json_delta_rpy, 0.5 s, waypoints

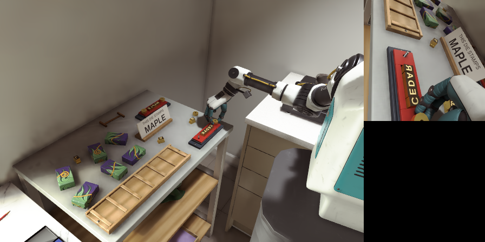R 438 -485 905, -1 0 -100, 73 68 -1, 19, tips 14 29 124, 24 64 126, 6 64 125, -9 41 65, -21 39 59. Base. Camera 144 562 1654, 33 -75 -58, -90 -43 4

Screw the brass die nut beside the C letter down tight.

{"arm": {"position": {"x": -0.9, "y": 0.1, "z": 0.1}, "rotation": {"roll": 0.1, "pitch": -0.7, "yaw": -43.5}, "grip": 0.04, "thumb": {"thumb_x": 3.3, "thumb_y": 16.0, "thumb_z": -4.3}, "index": {"index_x": -2.0, "index_y": -9.1, "index_z": -3.1}, "middle": {"middle_x": -0.1, "middle_y": -8.2, "middle_z": -3.1}, "ring": {"ring_x": -0.1, "ring_y": -0.1, "ring_z": -5.9}, "little": {"little_x": 0.9, "little_y": 1.1, "little_z": -4.0}}}
